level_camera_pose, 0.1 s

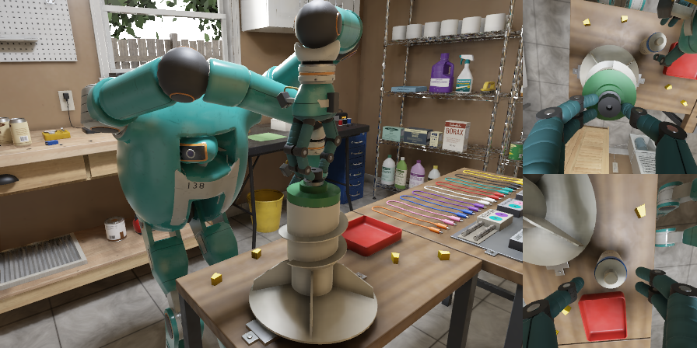R 109 334 782, 0 100 1, -56 -1 83, 72, tips 0 -45 145, 12 44 146, -12 44 146. L 90 171 591, 0 100 1, 74 -1 67, 31, tips 0 24 144, 12 -24 146, -12 -25 146. Base. Camera 459, -1 29 96, 100 3 0
R527584445500600501444499583072t500500500i500500500m500500500 L522543398500600501574499567031t500500500i500500500m500500500 B500500500

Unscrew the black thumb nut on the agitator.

R527584445500600501444499583073i500501500 L523543397500600501597499523034t500502501i500498500m500499500
